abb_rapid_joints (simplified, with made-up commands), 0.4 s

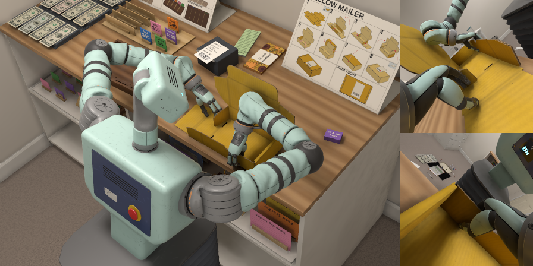R joints 85 33 -74 93 149 -116 -66, 393 -36 815, 6 0 -100, -100 -3 -6, 0, tips 12 36 102, 14 45 103, 4 46 103. L joints 82 73 -88 98 -40 48 81, 491 168 830, -2 -30 -95, -4 95 -30, 35, tips 13 -16 105, 18 -63 105, 4 -63 105. Torso joints 173. Base. Camera -508 -832 2230, 47 50 -72, 67 -74 -8
T_ROB_R: MoveAbsJ [84.8,32.8,-73.8,93.0,148.7,-115.7,-66.2], v10, fine, tool0;
T_ROB_R: g_MoveTo 0.0;
T_ROB_R: Set_thumb [12.2,36.1,102.2];
T_ROB_R: Set_index [14.3,45.3,103.3];
T_ROB_R: Set_middle [3.8,46.1,103.1];
T_ROB_L: MoveAbsJ [81.7,73.2,-88.4,98.0,-39.7,47.7,80.9], v10, fine, tool0;
T_ROB_L: g_MoveTo 34.5;
T_ROB_L: Set_thumb [12.6,-15.9,104.5];
T_ROB_L: Set_index [17.9,-62.8,105.1];
T_ROB_L: Set_middle [3.7,-63.3,105.3];
Set_torso [173.2];
Set_base [0.0,0.0,0.0];

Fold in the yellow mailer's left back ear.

T_ROB_R: MoveAbsJ [84.1,32.5,-73.9,92.4,147.8,-115.6,-66.6], v10, fine, tool0;
T_ROB_R: Set_thumb [15.8,56.7,91.7];
T_ROB_R: Set_index [16.6,30.9,96.7];
T_ROB_R: Set_middle [4.1,40.4,100.7];
T_ROB_L: MoveAbsJ [89.7,70.9,-95.4,108.1,-48.3,28.2,95.6], v150, fine, tool0;
T_ROB_L: g_MoveTo 35.0;
T_ROB_L: Set_thumb [12.8,-16.2,104.6];
T_ROB_L: Set_index [17.3,-63.0,105.1];
T_ROB_L: Set_middle [3.9,-63.5,105.2];
Set_base [0.1,0.0,0.0];
